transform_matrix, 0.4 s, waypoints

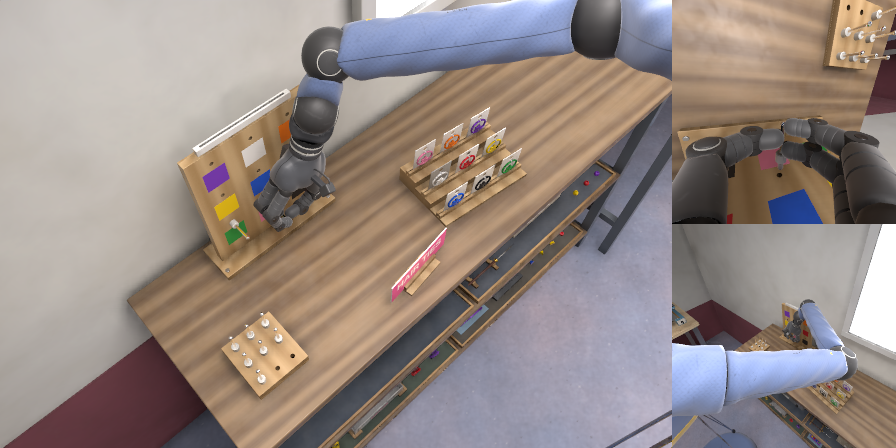R 850 -121 117, 12 33 -94, 19 92 35, 0, tips 0 -12 159, 15 9 160, -15 8 160. Base. Camera 340 300 1069, 37 -41 -83, -79 -61 -5
matrix: -0.974 0.190 0.122 0.850 0.220 0.917 0.331 -0.121 -0.050 0.350 -0.936 0.117; gripper: 0.000; thumb: 0.000 -0.012 0.159; index: 0.015 0.009 0.160; middle: -0.015 0.008 0.160
base: 0.000 0.000 0.000

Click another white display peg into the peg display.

matrix: -0.976 0.180 0.124 0.862 0.211 0.923 0.323 -0.123 -0.056 0.341 -0.938 0.113; thumb: 0.000 0.000 0.151; index: 0.015 -0.002 0.153; middle: -0.015 -0.002 0.154
